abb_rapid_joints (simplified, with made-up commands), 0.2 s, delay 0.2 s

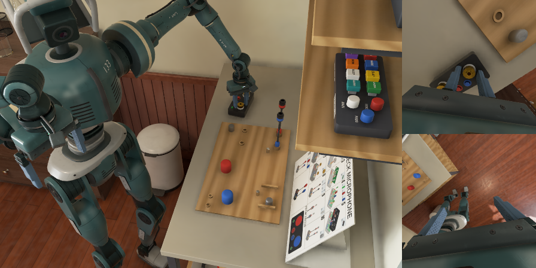R joints -8 131 42 110 -41 98 -138, 321 -265 533, 0 0 -100, 0 -100 0, 110. L joints 0 98 -55 88 -73 37 131, 234 603 54, 0 0 -100, -57 -82 0, 37. Torso joints 497. Base. Camera 931 -518 1152, -46 55 -69, 80 59 -6
T_ROB_R: MoveAbsJ [-8.0,131.1,41.7,109.8,-41.0,98.5,-137.6], v10, fine, tool0;
T_ROB_R: g_MoveTo 110.0;
T_ROB_L: MoveAbsJ [-0.2,98.0,-54.6,87.9,-73.5,36.6,130.9], v10, fine, tool0;
T_ROB_L: g_MoveTo 36.8;
Set_torso [497.3];
Set_base [0.0,0.0,0.0];

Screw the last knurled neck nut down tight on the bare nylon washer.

T_ROB_L: MoveAbsJ [-1.2,98.1,-53.8,87.8,-73.1,36.4,148.1], v20, fine, tool0;
T_ROB_L: g_MoveTo 13.8;
